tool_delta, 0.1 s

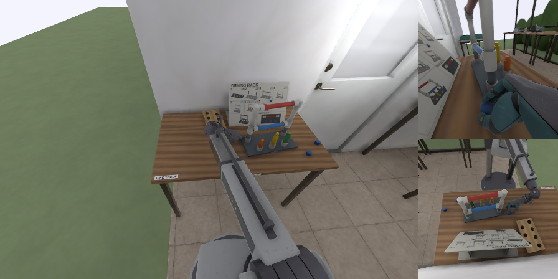R 174 729 707, 28 74 61, 91 0 -42, 23, tips 15 27 122, 24 63 123, 6 67 123, -8 28 67, -16 31 58. Base. Camera 776, 0 74 67, 100 0 0

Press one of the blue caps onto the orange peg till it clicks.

R498527463500500500485t501513496i498494499m500494498r500500498l501500500
